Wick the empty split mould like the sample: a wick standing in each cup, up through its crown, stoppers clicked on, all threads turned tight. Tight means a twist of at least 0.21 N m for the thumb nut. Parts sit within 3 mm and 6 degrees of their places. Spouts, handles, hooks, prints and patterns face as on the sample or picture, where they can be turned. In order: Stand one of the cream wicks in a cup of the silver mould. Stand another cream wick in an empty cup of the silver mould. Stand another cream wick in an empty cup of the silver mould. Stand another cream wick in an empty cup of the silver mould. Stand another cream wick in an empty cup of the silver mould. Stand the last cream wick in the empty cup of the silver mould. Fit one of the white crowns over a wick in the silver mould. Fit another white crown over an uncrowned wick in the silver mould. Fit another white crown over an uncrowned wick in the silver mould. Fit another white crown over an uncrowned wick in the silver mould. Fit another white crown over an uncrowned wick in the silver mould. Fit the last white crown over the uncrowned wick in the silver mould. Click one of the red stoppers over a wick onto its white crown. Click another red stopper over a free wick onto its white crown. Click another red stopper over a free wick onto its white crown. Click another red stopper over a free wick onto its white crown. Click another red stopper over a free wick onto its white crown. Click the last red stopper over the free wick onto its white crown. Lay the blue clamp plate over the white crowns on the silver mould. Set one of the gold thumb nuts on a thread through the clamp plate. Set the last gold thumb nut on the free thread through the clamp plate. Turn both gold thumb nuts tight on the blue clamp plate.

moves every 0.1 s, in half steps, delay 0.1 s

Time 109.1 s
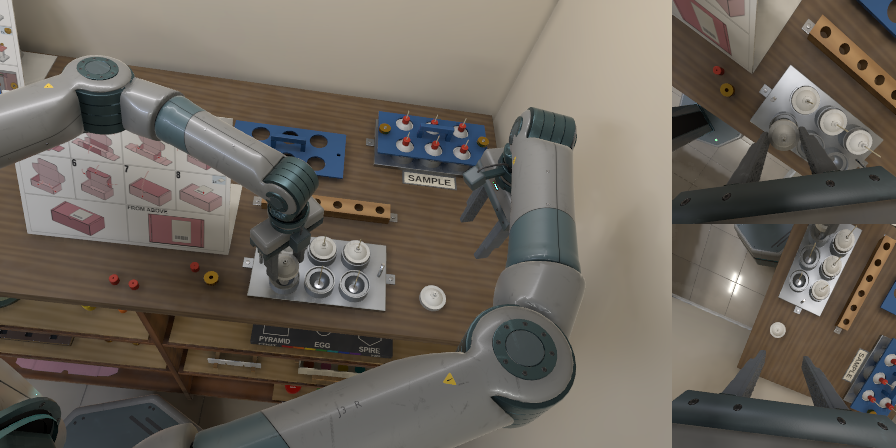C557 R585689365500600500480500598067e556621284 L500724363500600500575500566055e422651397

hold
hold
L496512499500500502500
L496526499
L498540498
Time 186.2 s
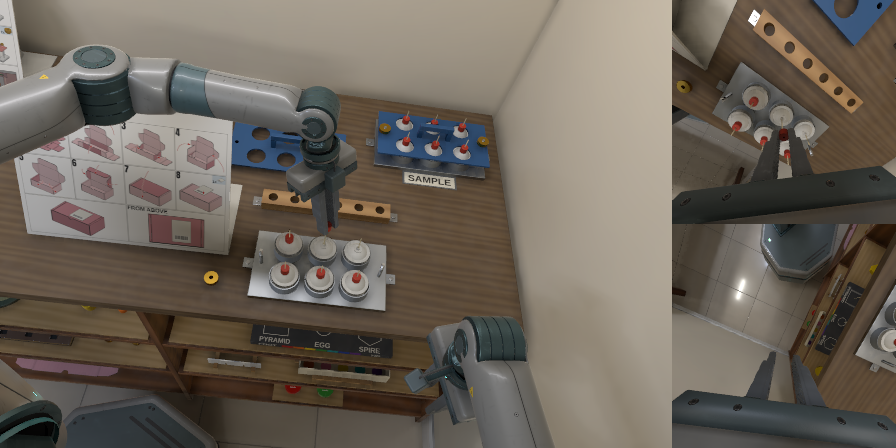C557 R564713299500600500480500598030e557631215 L521714380517597481575500566016e424647397

hold
hold
hold
hold
hold
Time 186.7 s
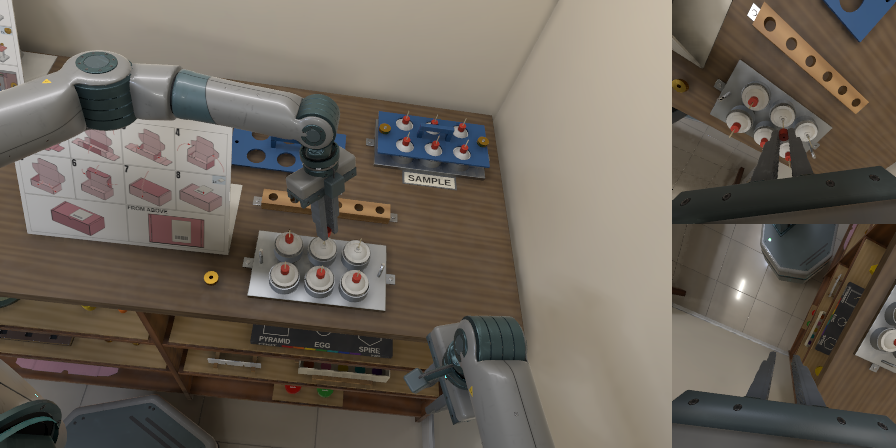C557 R564713299500600500480500598030e557631215 L521716379517597480575500566016e424647396

hold
hold
L496496501
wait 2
L494506501
L494518501
L494540501
L496554499
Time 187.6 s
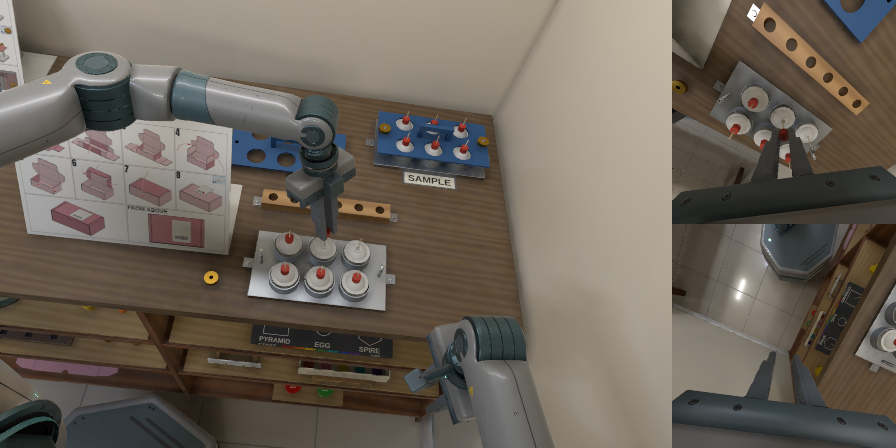C557 R564713299500600500480500598030e557631215 L520718380517597480575500566016e423649396

L496556499
L496546499
L496538499
L498530498
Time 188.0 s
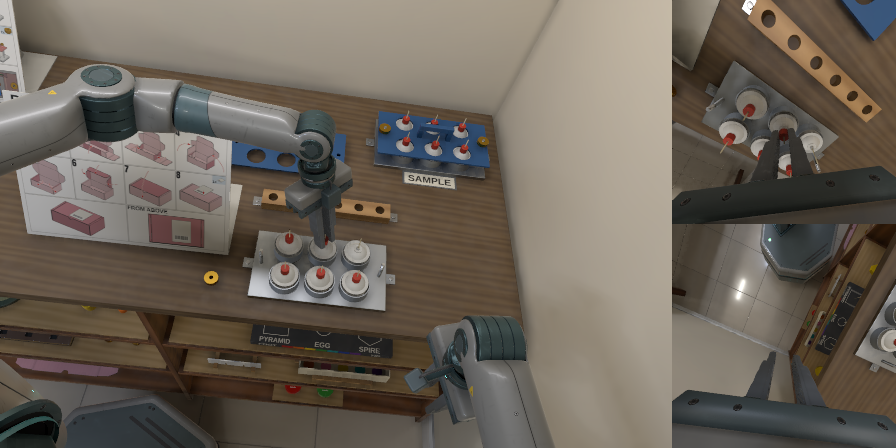C557 R564713299500600500480500598030e557631215 L520726380517597480575501566016e424653395

L498524498
L496524499
hold
hold
